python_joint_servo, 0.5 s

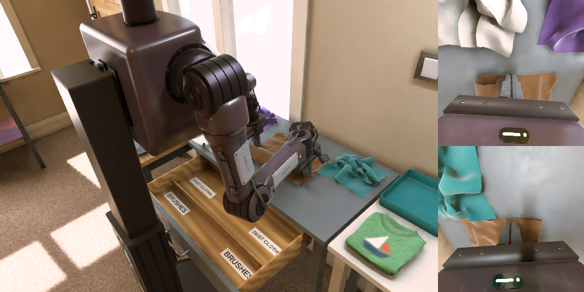R joints 1 8 -14 91 -22 -77 -53, 483 -152 823, 22 0 -98, -98 0 -22, 3. L joints 76 24 -120 85 -47 -21 59, 485 113 823, 22 0 -98, 98 0 22, 2. Torso joints 847. Base. Camera -241 -683 1613, 45 67 -59, 78 -61 -10
right.servo_j([0.022, 0.146, -0.251, 1.592, -0.379, -1.341, -0.928])
right.gripper.move(0.003)
left.servo_j([1.331, 0.425, -2.089, 1.489, -0.824, -0.362, 1.036])
left.gripper.move(0.002)
torso.move(0.847)
base.move(0.000, 0.000, 0.000)

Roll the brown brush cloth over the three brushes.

right.servo_j([0.031, 0.136, -0.241, 1.573, -0.387, -1.344, -0.935])
right.gripper.move(0.004)
left.servo_j([1.326, 0.418, -2.086, 1.467, -0.827, -0.345, 1.030])
left.gripper.move(0.003)
